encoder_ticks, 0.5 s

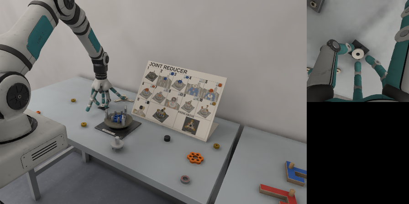R joints -18 46 90 -1 43 -57, 622 181 27, 1 -1 -100, 26 97 0, 39, tips 0 -28 146, 113 -36 129, 16 22 146, -17 23 147, -112 -36 130. Torso joints 664. Base. Camera -175 -571 565, 79 43 -43, 50 -86 5
1845,2574,3078,2042,2536,1404,39,0,-28,146,113,-36,129,16,22,146,-17,23,147,-112,-36,130,664,0,0,2048

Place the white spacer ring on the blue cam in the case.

1845,2582,3076,2042,2530,1404,33,0,-23,146,112,-37,129,14,19,146,-14,19,147,-113,-36,129,664,0,0,2048
